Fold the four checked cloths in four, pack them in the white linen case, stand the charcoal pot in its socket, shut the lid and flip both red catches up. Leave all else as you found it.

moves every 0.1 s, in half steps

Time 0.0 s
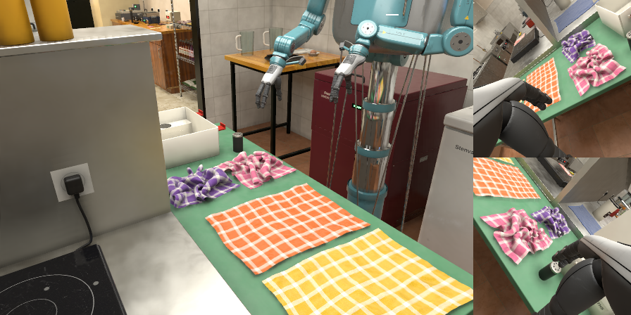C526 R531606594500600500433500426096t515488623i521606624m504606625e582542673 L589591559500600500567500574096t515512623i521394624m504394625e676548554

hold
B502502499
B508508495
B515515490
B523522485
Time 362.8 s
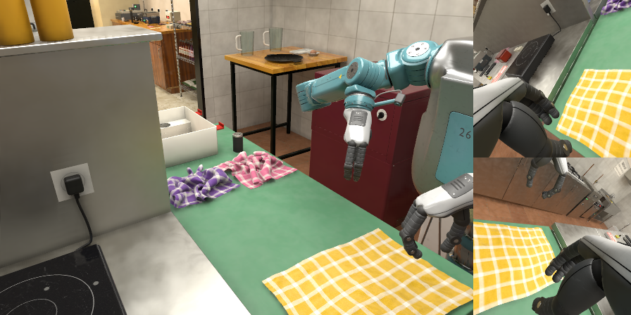C526 R567599435500600499460499408036t515521624i521572625m504573626e557580523 L578600369499600500600501503036t515479624i521428625m504428625e662565328

R491512492500512500500t500499500i500501500m500501500 L501512504500490500500t500502500i500498500m500498500
R484524480500522500500t500496500i500504500m500504500 L504524505500480500500t500504500i500496500m500496500
R479532473500528500500 L507530505500476500500
R477532475500528500500 L507530505500476500500
R479530476500528500500t500499500 L507530505500478500500
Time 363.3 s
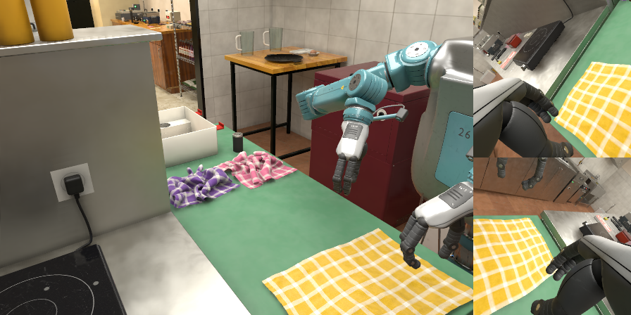C526 R562606430500600500442500419044t515517624i521576625m504576626e557584517 L579606370499600500598501520043t515483624i521424625m504424625e661568329

R480528475500528500500 L507530505500478500500
R479530473500528500500 L507530505499476498500
R477530475500528500500 L505530506499476498500
R479530476500528500500 L505530506500476500500
R480530475501528502500 L505530506500478500500
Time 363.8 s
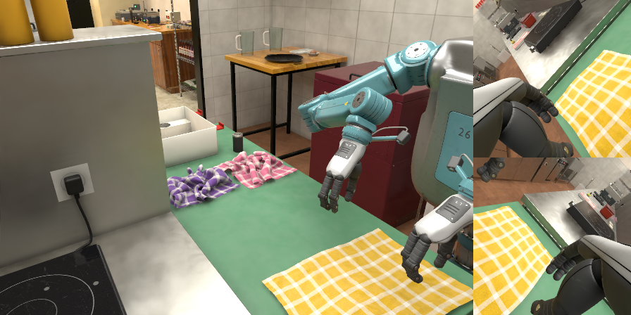C526 R556614424501600500423500436044t515517624i521576625m504576626e558590508 L581614372500600500591500541044t515483624i521424625m504424625e658573332

R480530475501526502500 L507530505500478500500
R481528476498524501500 L505528506500478500500
R487518487498516501500 L504518505500486500500
L501506502
hold
R500500500500500500500
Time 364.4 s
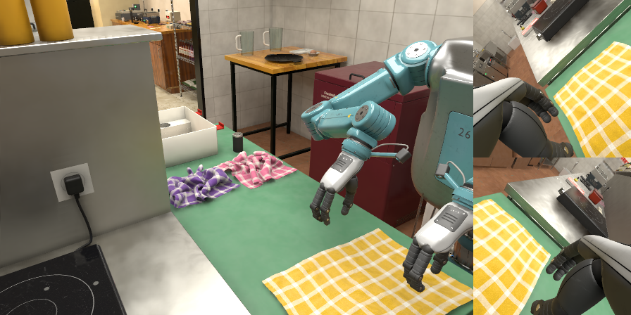C526 R553619420500600500414500448044t515517624i521576625m504576626e560593501 L582618373500600500586500552044t515483624i521424625m504424625e656577334

hold
hold
hold
R502498499
L502500499
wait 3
R499522498 L494520499
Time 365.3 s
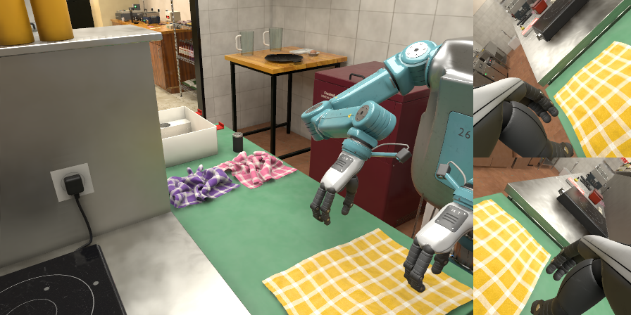C526 R553619420500600500414500448044t515517624i521576625m504576626e560593501 L582619373500600500586500552044t515483624i521424625m504424625e656577334

R499542498 L492542499e499512506
R498552501 L492552499
R497550500 L493550498
R500550500 L496550498499500498500
R500550500 L497550500
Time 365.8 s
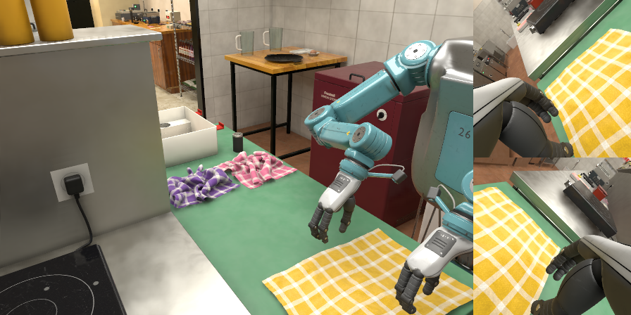C526 R553632419500600500414500448044t515517624i521576625m504576626e563598504 L580632372501600500586500552044t515483624i521424625m504424625e656582336

R498550501e509512508 L497550500500500500500
R500550500e508510507 L500550500
R500550500 L500550500
R502548499 L500546500
R500530500 L500530500
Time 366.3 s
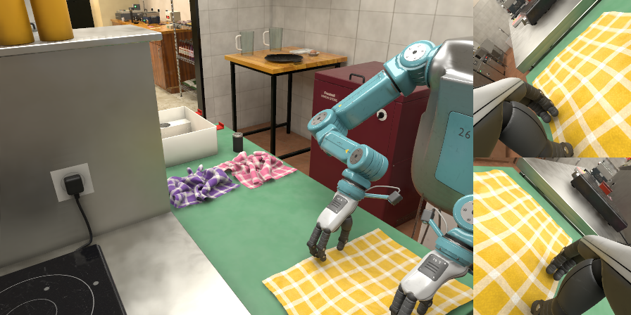C526 R553645419500600500414500448044t515517624i521576625m504576626e566601506 L580645372501600500586500552044t515483624i521424625m504424625e657588338

R500510500 L500510500
hold
hold
L500502500
R500504500 L500504500
R500506500 L500506500
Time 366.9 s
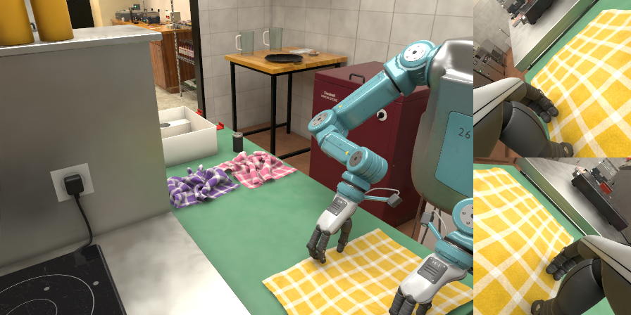C526 R553646419500600500414500448044t515517624i521576625m504576626e567602506 L580646372500600500586500552044t515483624i521424625m504424625e658589339

R500506500 L500506500
R500506500 L500506500
R500508500 L500504500
L500504500
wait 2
Rt500505500i500496500m500495500 Lt500495500i500504500m500504500
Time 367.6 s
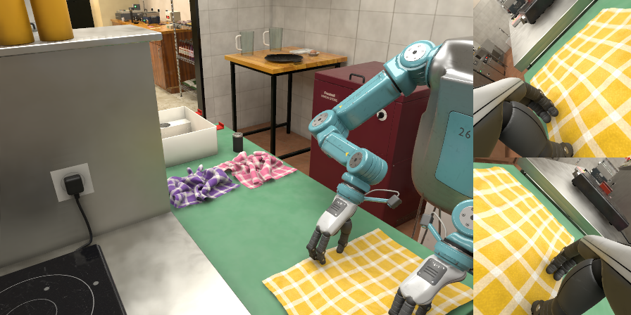C526 R553646419500600500414500448044t515517624i521576625m504576625e567602506 L580646372500600500586500552044t515483624i521424625m504424625e658589339

L502506499
Rt500505500i500496500m500495500 Lt500495500m500504500
Rt500505500i500496500m500495500 Lt500496500i500504500m500504500
Ri500496500m500495500 L500504500t500496500m500504500
Rt500505500i500496500m500495500 Li500504500m500504500
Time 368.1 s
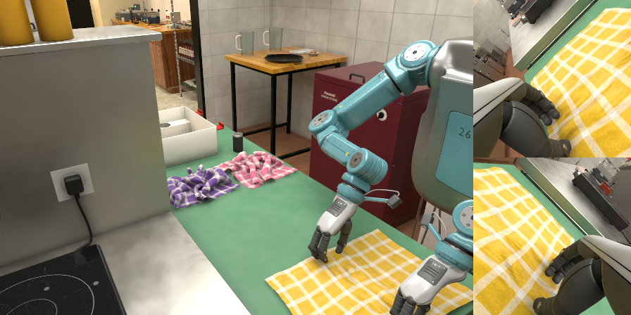C526 R553646419500600500415500448033t515521624i521570625m504568625e567602506 L580646372500600500586500552033t515478624i521430625m504430625e658589339

Rt501505500i500496500m500495500 L500506500t500496500i500504500m500504500
Rt501505500i500496500m500496500 Lt500496500m500504500
Rt501505500i500496500m500495500 Lt500496500i500504500m500504500
Rt500506500i500496500m500495500 Lt500496500m500504500
Rt500506500i500496500m500495500 Lt500496500i500504500m500504500
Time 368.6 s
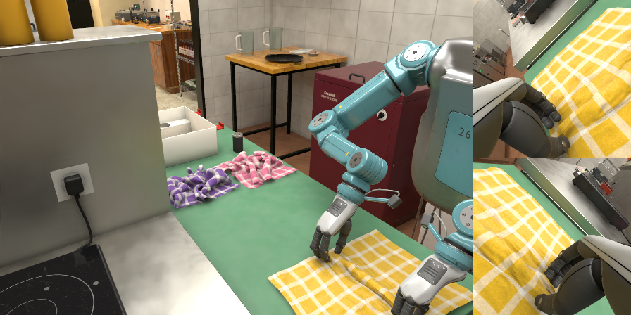C526 R553646419500600500415500448021t515526625i521563625m504561625e567602506 L580646372500600500586500552023t515474624i521435625m504436625e658589339

Rt500506499i500496500m500495500 L499504498t500495500i500504500m500504500
R498506501t500506499i500496500m500495500 Lt500495500m500504500
Rt500505500i500496500m500495500 Lt500495500i500504500m500504500
Ri500496500m500495500 L502506499t500495500i500504500m500504500
Rt500504500i500496500m500495500 Lt500495500i500504500m500504500
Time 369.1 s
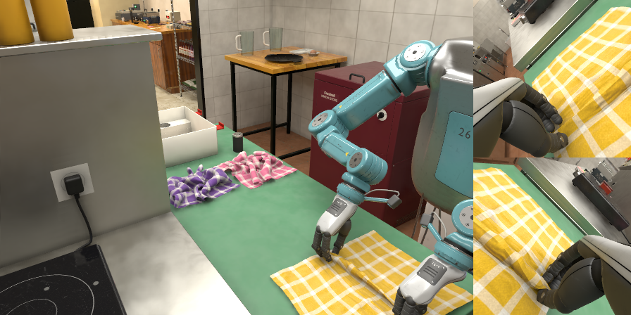C526 R553646419500600500415500448007t515533624i521557625m504553625e567602506 L580646372500600500586500552011t515468624i521441625m504442625e658589339

R500508500t500505500i500496500m500495500 Lt500495500i500504500m500504500
Rt500505500i500495500m500495500 Lt500495500i500504500m500504500
Rt500506500i500495500 Lt500494500i500505500m500504500
R498508501t501501500i500495500m500499500 L499506498t500494500i500505500m500504500
Rt501501499i500494499 Lt500493499i500506499m500505500
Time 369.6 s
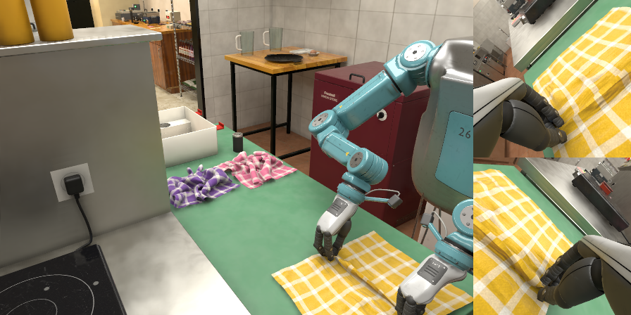C526 R553646419500600500415500448001t514535626i521552626m504549626e567602506 L580646372500600500586500552002t515464625i521446626m504448625e658589339

R500508503t501509497i500495498m501496498 Lt500498499i500506499m500505500
Rt502517495i499492496m501494497 L502506499i500506499m500505500
R500506503t503525492i498489495m501492496 Lt501487496i499505498m500503498
Rt503526491i498489495 Lt502478494i498509496m500504497
R498508501m501491496 Lt503471490i498512494m501506495
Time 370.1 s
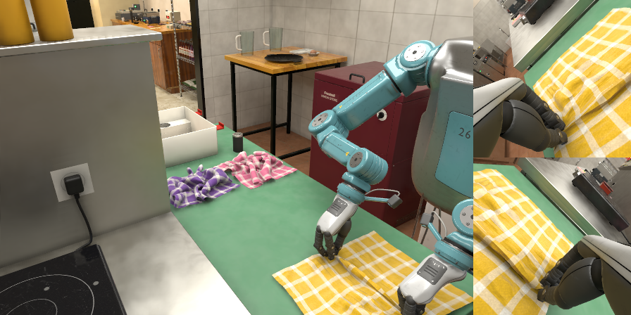C526 R553646419500600500415500448000t514536625i519550625m504549626e567602506 L579646372500600500586500552000t515465626i521452625m504450626e658589339

R498508501i500487494 Lm501507496
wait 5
R500506503
hold
hold
R500508500
L500506497
hold
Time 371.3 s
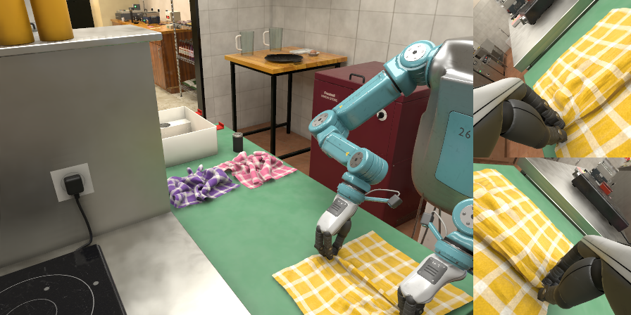C526 R553646419500600500414499448000t514536625i518551626m505549626e567602506 L580646372500600500586500552000t515463626i522450626m504451625e658589339

hold
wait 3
R498484501498500501500 L499484498498500501500
R497460500498498504500 L499460498497502505500
R493444498497496505500 L497446500495504507500
R492444496497496505500 L497444502497504505500
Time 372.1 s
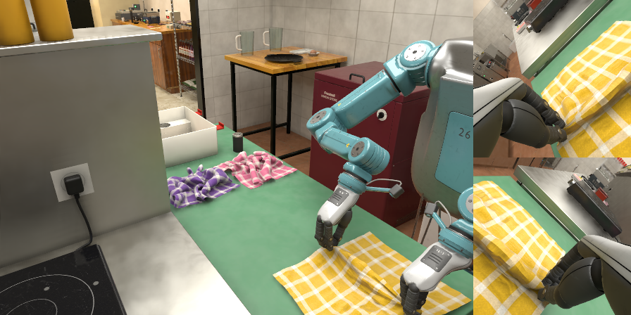C526 R552638419497600498416496447000t514536625i518551625m505549627e565601506 L579638372497600498586504550000t516462626i522449626m504451625e658587337

R489446496497496505500 L494444502497504505500
R488448494495496507500 L492448499496502508500e494476492
R485446494496498508500 L488448497495502509500
R484448492496498508500 L483448495496502508500
R478448492493498508500e483476495 L478448495496502508500
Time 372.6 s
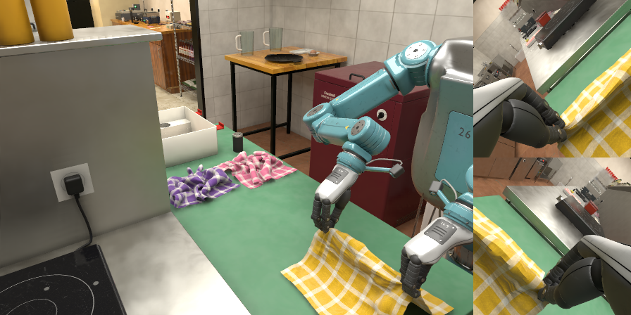C526 R548624417491599494418489445000t514536625i518551625m505549627e562596505 L576623372490599494587512548000t516462626i522449626m504451625e656581335

R474450490493498508500 L474450493496504508500
R471452489495498509500 L470452491495504509500m500506497
R471456489495498509500 L467454488495502509500
R470458488493498508500 L469460486495502509500
R467460488493498508500 L469462486495502509500t502475490
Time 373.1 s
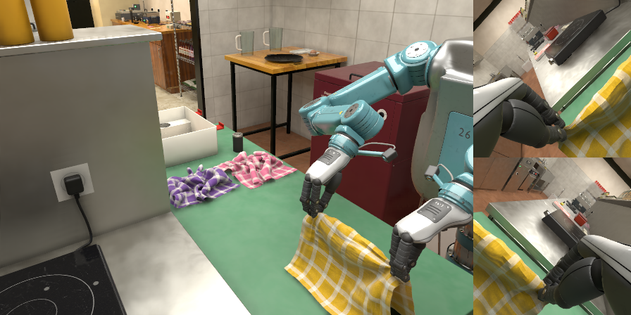C526 R540611414483598488420479444000t514536625i518551625m505549627e559590504 L567611368481598490587521545000t516462626i522449626m504452624e653577335

R466464486495498509500 L466464486495502509500e487478500
R465466484495498509500 L465464484495502509500
R461468483493498508500 L461466483496500511500
R458470482493498508500 L458468479496500511500
R455472479495498509500 L455472479495502509500
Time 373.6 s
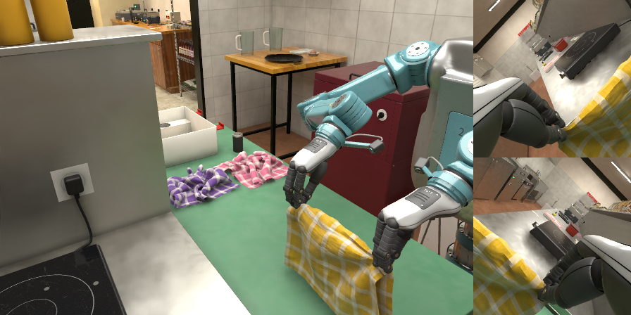C526 R529603409476596483423470444000t514536625i518551625m505549627e557587502 L557602364473595486585531543000t516462626i522449626m504452624e649572336

R457474481495500509500 L458476479496502508500
R473484488495500507500 L473486488
L492494496500500503500
R500500500 L500498500
Re497492502
